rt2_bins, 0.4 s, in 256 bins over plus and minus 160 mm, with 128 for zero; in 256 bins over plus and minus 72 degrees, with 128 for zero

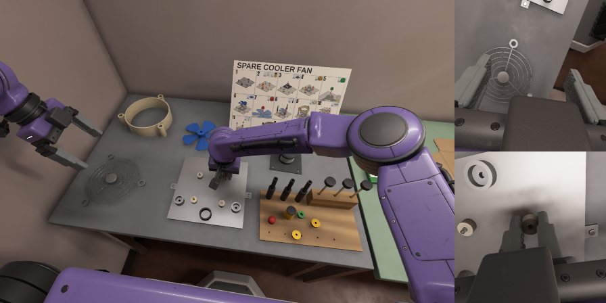R 478 64 48, 12 0 -99, 0 -100 0, 21. L 382 396 273, 6 -37 -93, -99 -17 1, 94. Base. Head 8 54. Camera 123 10 681, 58 8 -81, 13 -99 0

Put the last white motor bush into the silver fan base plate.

0 128 128 121 128 128 128 220 128 128 128 128 128 128 0 128 128 128 128 128
